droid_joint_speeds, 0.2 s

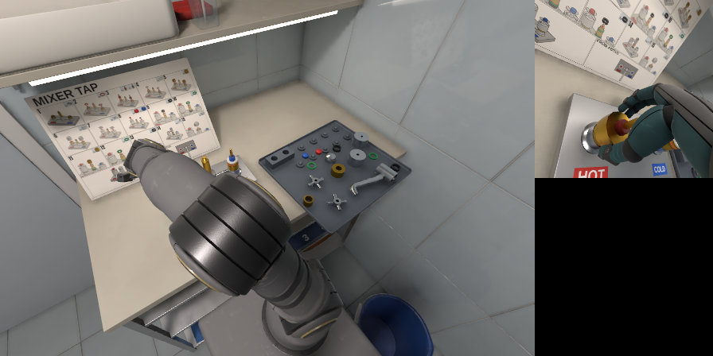R joints -78 17 -65 113 -22 39 67, 486 72 80, -1 -1 -100, 82 -57 0, 51, tips 13 7 104, 20 71 105, 6 72 105. Torso joints 463. Base. Head -34 50. Camera 3 116 591, 53 -36 -76, -56 -83 0

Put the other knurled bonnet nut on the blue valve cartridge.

[0.59, -0.50, 0.41, 0.23, 0.43, -0.60, -1.78, 0.36, 0.000, 0.000, 0.000, 0.000, 0.000, 0.000, 0.000, 0.000, 0.000, 0.000, 0.000, 0.000, 0.00, 0.00, 0.00]
